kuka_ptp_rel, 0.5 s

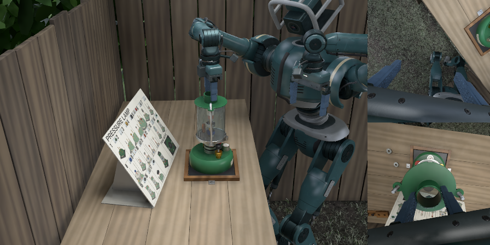R joints 118 17 -96 80 -63 97 -99, 463 -40 306, 0 0 -100, 29 96 0, 49. L joints -8 126 37 119 -46 93 -135, 314 273 332, 0 0 -100, 0 -100 0, 110. Torso joints 350. Base. Camera 1272 1047 881, -48 -75 -45, -83 55 -4

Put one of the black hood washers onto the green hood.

R: PTP_REL {A1 1.25, A2 -0.64, A3 0.84, A4 -1.82, A5 0.75, A6 1.83, A7 -0.58}
R: GRIP(59.1)
L: PTP_REL {A1 0.12, A2 -0.10, A3 -0.02, A4 0.08, A5 -0.01, A6 0.05, A7 0.03}
